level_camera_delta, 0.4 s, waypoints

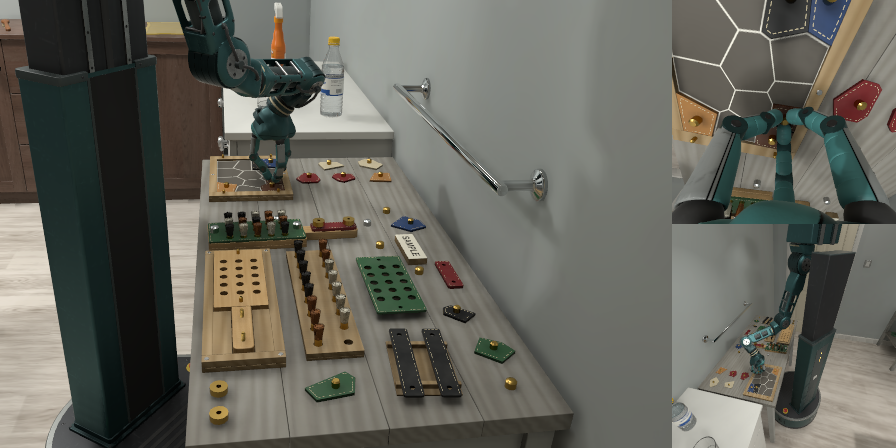R -120 546 1395, 0 100 0, 100 0 -8, 8, tips 0 -11 152, 11 6 152, -11 7 152. Base. Camera 576, 2 43 90, 100 -5 0

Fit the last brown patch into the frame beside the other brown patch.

R502500498500500500501t500499500i501500500m499501500 B500500500
